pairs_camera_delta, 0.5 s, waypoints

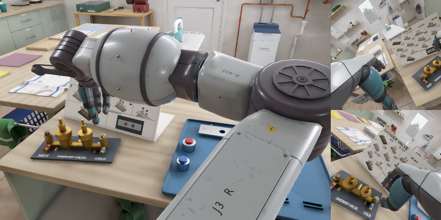R -206 9 758, 2 86 51, 9 -51 86, 35, tips 21 30 153, 34 86 155, 9 86 155. L -560 -127 677, 1 86 51, -22 50 -84, 119, tips 21 14 152, 30 -130 154, 6 -130 154. Camera 547, -1 -86 -51

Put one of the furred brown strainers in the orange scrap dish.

R: position x=+1 y=+34 z=+19 rotation rx=+0.1 ry=+0.6 rz=+0.6 grip=-11 thumb thumb_x=+0 thumb_y=+4 thumb_z=+0 index index_x=+0 index_y=-5 index_z=+0 middle middle_x=+0 middle_y=-5 middle_z=+0 | L: position x=+0 y=+0 z=+0
